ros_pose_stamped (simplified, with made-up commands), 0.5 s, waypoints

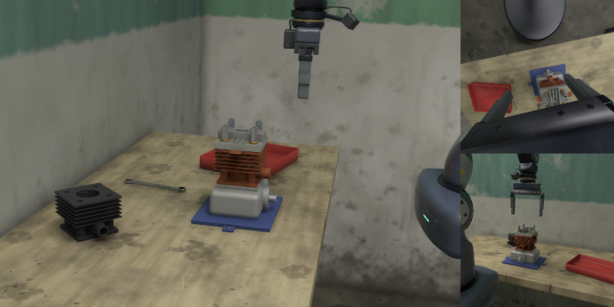R 402 -109 1025, 1 0 -100, 2 100 0, 110. Base. Camera 435 1146 1238, 8 -96 -27, -99 -10 3
pose: {position: {x: 0.4016, y: -0.1089, z: 1.0247}, orientation: {x: 0.009, y: 1.000, z: -0.001, w: 0.006}}
gripper: {position: 0.1100}
base: {forward: 0.0000, left: 0.0000, turn_left: 0.000}

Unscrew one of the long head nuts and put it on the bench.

pose: {position: {x: 0.4029, y: -0.1081, z: 1.0242}, orientation: {x: 0.009, y: 1.000, z: -0.001, w: 0.005}}
base: {forward: 0.1020, left: 0.0591, turn_left: -0.083}
